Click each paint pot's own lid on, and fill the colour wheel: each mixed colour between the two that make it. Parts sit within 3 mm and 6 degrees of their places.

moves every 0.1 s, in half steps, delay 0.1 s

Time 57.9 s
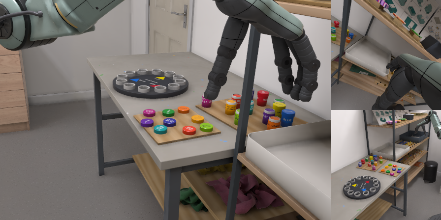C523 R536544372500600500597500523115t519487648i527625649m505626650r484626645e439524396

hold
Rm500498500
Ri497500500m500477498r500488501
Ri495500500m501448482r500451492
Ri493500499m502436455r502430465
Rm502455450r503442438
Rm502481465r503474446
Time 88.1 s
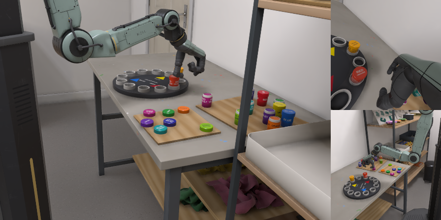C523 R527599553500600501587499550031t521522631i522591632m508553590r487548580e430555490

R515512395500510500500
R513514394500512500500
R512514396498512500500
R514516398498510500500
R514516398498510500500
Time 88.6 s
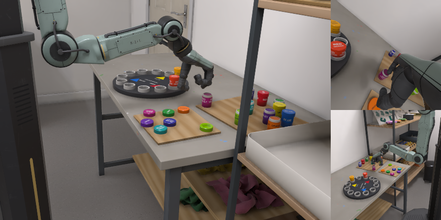C523 R531602527500600501591499542031t521522631i522591632m508553590r487548580e423556485

R514518396498512500500
R514520398498512501500
R512524398498510501500
R511530400498510500500
R512538406498512500500
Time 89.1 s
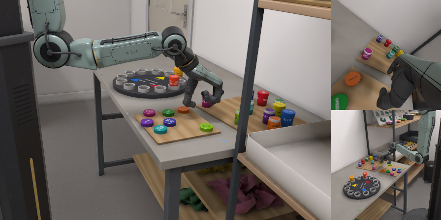C523 R535609496500600501595500532031t521522631i522591632m508553590r487548580e422556483

R510534430498510500500
R505516468
R501502494
hold
hold
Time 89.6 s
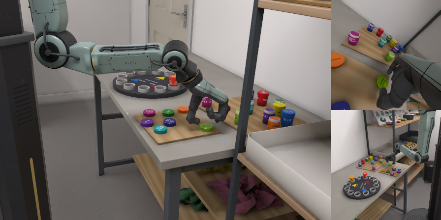C523 R537613487500600501596500527031t521522631i522591632m508553590r487548580e423556483

hold
hold
hold
hold
R498516500
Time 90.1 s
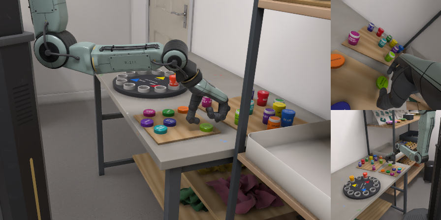C523 R537614487500600500596500527031t521522631i522591632m508553590r487548580e423556483

R498530500
R500522500
R500506500
hold
hold
Rt500502498i500498498
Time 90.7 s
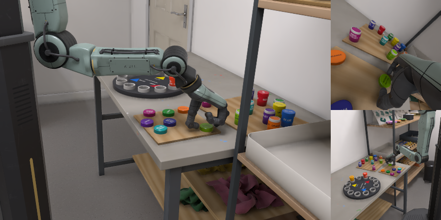C523 R536618487500600500596500527031t521522631i522591632m508553590r487548580e423556483

Rt501505498i501495498
Ri501495499
Ri501495500
Ri500495500
Rt500503500i500495500
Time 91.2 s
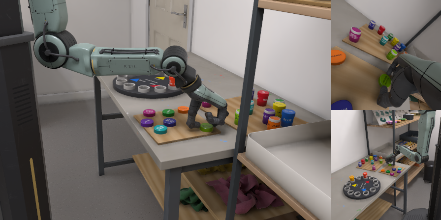C523 R536618487500600500596500527023t522526629i523584630m508553590r487548580e423556483

Rt500504500i501495500
Rt500499500i500499500
Rt500506498i501494497m500500498r500501498
Rt501513496i502488495m500500496r500500496
R504496501t502518494i503483493
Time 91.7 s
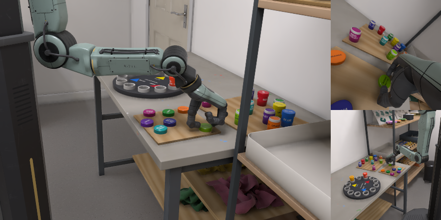C523 R536617487500600500596500527021t522527629i523582631m508553587r487548577e423556483

R520470509498498500500m500500496r500500496
R541446518498496500500t502519493i503481492m500500496r500500497
R558444524500494500500m500500496r500500497
R568452526m500500496r500501497
R573460530500496500500
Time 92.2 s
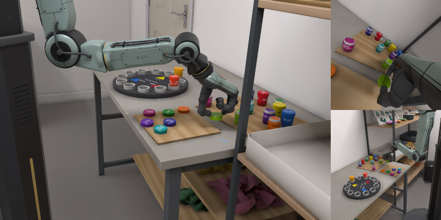C523 R548606492501600500595500530021t522527630i523582631m508553581r487549572e435555482

R577466531500494500500m500500496r500501497
R577474532
R571480529500496500500m500501497r500501497
R545488519
hold
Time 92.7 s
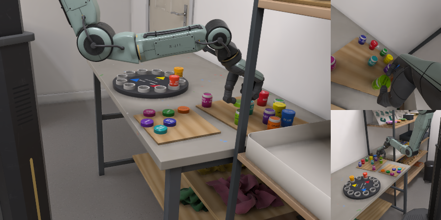C523 R567600500499600499594501534021t522527630i523582631m508554576r487550568e455550484

Rm500500499r500502499
hold
hold
hold
R502524500
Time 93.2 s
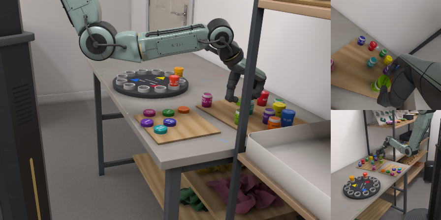C523 R567600500500600499594500534021t522527630i523582631m508554576r487552567e454550484

R502542500
R500538500
R500526500
R498524500
R496528501
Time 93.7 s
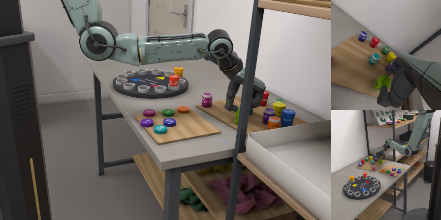C523 R567607500501600500594500534021t522527629i523582631m508554576r487552567e454550484

R494536501502500500500
R494544501
R494544501
R494534501
R496504501
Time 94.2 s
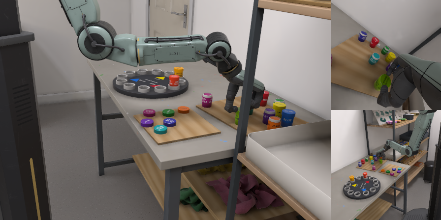C523 R567608500502600501594498534022t522528628i523583630m508554576r487552567e454550484

R498474501
R502470500
R500480500
hold
R500498500
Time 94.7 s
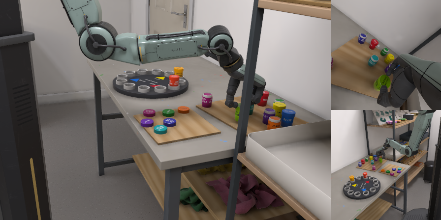C523 R567604500500600500594499534021t522527630i523582631m508554576r487552567e454550484

hold
R494494515500498500500
R472478551500494500500
R454466582500492500500
R450464591500490500500
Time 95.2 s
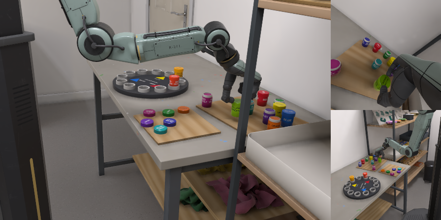C523 R561600510501600500593499538021t522527630i523582631m508554576r487552567e450551486

R451466593500488500500
R451470593500490502500
R452472591500490502500
R449476593502488500500
R449482595502488500500
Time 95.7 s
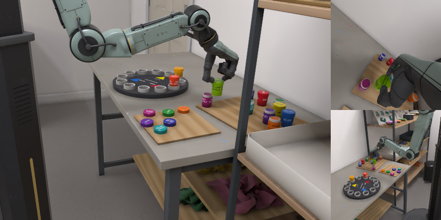C523 R546591538501600500588499548021t522527630i523582631m508554576r487552567e443553491

R449486595500490502500
R449490595501490502500
R449494595502490500500
R449496595502490500500
R448494597502488500500
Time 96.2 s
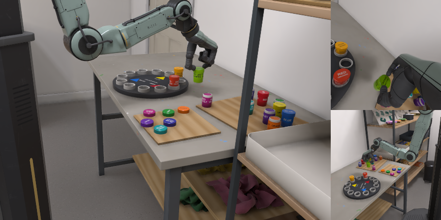C523 R532589562500600500583500555021t522527630i523582631m508554576r487552567e439553497

R450496597500488500500
R448498597500490500500
R449500595502490500500
R451498595502488500500
R449500595501488502500
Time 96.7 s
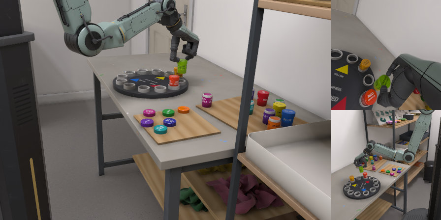C523 R516588591501600499576500565021t522527630i523582631m508554576r487552567e439552505

R449498595502490500500
R448500597502490500500
R448500597502490500500
R449500595502490500500
R449500595502488500500
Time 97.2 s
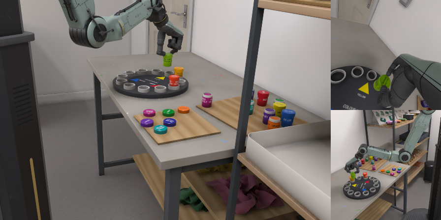C523 R503588615500600500571500571021t522527630i523582631m508554576r487552567e440548518

R453512587500488500500
R463542571502490500500
R474554547502492500500
R487532520
Rt501520491i503483492
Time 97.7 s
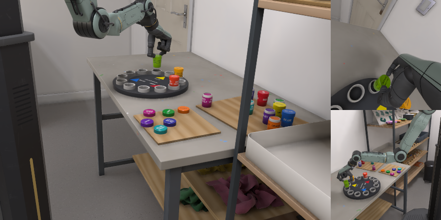C523 R493597631500600499564500576021t522527630i523582631m508554576r487552567e440543528

hold
R502500499
hold
hold
hold
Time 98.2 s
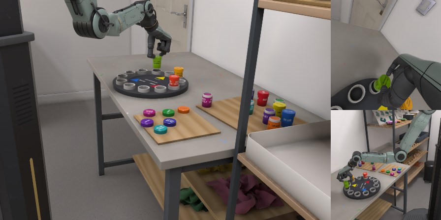C523 R494597631500600500565500576021t522528630i523582631m508554576r487552567e440543528

R500502498
R500516500
R500532500
R500534502
R500528502
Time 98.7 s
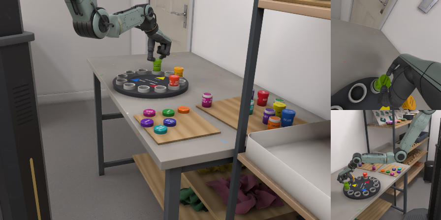C523 R494603631500600500565500576021t522528630i523582631m508554576r487552567e440543528

R500514500
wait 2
R500502500
Rt501515494i502486495
Rt501505498i501495498
Rt500499500i500501500
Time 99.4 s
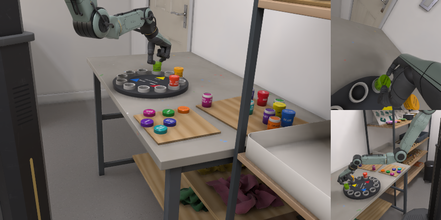C523 R494604631500600500565500576022t522527629i523583631m508554576r487552567e440543528

hold
Rt500498500i500501500
Rt500498500i500502500
Rt500497500i500504500
Rt499494502i498509500m500499504r500498503
Ri499507501m500499507r500497507
Rt500498501i499503501m500501508r500497508
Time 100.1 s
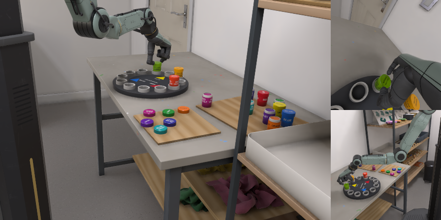C523 R493605631500600500565500576032t521521631i521591631m508553579r487550570e440543528

R501494494m500500507r500498507
R503476468500498500500m500500506r500499505
R505458435500496500500m500499505r500500504
R507464409500496500500
R508484395500496502500
